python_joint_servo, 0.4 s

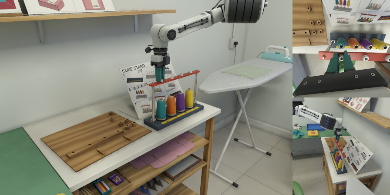R joints 79 87 -111 132 74 -77 -115, 698 -149 1048, 0 0 -100, -15 -99 0, 18. Torso joints 588. Base. Camera 218 853 1396, 45 -81 -38, -88 -48 -2
arm.servo_j([1.373, 1.526, -1.935, 2.311, 1.285, -1.336, -2.013])
arm.gripper.move(0.018)
torso.move(0.588)
base.move(0.000, 0.000, 0.000)

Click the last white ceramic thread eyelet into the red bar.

arm.servo_j([1.371, 1.507, -1.961, 2.297, 1.257, -1.327, -2.017])
arm.gripper.move(0.000)
torso.move(0.587)
